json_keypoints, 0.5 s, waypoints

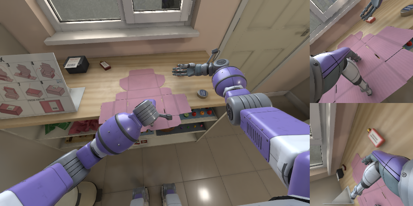R 635 -190 993, 8 99 7, 67 0 -74, 96, tips 15 -12 123, 21 106 124, 4 106 125, -13 107 122. L 411 -23 878, 2 0 -100, -100 9 -2, 96, tips 15 11 123, 21 -103 125, 4 -105 125, -13 -105 122. Base. Head -6 54. Camera 113 -7 1391, 58 -6 -81, -10 -99 0
{"right": {"points": [625.4, -309.4, 984.5, 595.6, -190.3, 1036.2, 673.4, -189.9, 950.1], "thumb": [15.0, -12.1, 123.1], "index": [21.1, 105.7, 124.2], "middle": [4.0, 106.3, 125.3], "ring": [-12.5, 106.7, 121.6]}, "left": {"points": [409.1, -22.8, 998.1, 353.3, -17.9, 877.1, 468.8, -28.4, 879.1], "thumb": [14.7, 11.1, 123.3], "index": [20.8, -103.2, 125.1], "middle": [3.9, -104.7, 125.3], "ring": [-12.6, -105.3, 121.9]}, "base": [0.0, 0.0, 0.000], "head": [-0.105, 0.945]}

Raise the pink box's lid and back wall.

{"right": {"points": [630.4, -293.9, 966.2, 598.5, -175.2, 1017.9, 676.3, -173.6, 931.8], "thumb": [14.9, -12.0, 123.1]}, "left": {"points": [376.6, -24.2, 975.8, 354.3, -17.8, 844.5, 465.3, -28.9, 876.4], "thumb": [14.8, 11.8, 123.3], "index": [20.8, -104.9, 124.8], "middle": [3.9, -105.1, 126.0], "ring": [-12.6, -105.8, 122.0]}}
